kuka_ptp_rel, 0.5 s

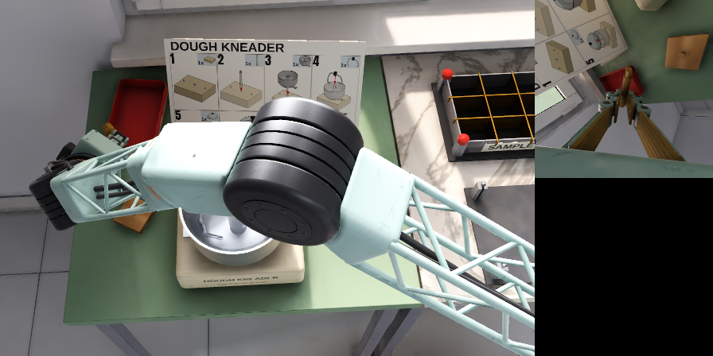R joints 24 58 75 -64 47 62, 893 -621 145, -1 -71 -70, 63 54 -56, 14. Torso joints 143. Base. Camera 594 63 1206, -1 -48 -88, -100 7 -2

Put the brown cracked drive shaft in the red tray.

PTP_REL {A1 2.36, A2 3.17, A3 -5.32, A4 -0.12, A5 1.58, A6 16.94}
GRIP(0.2)
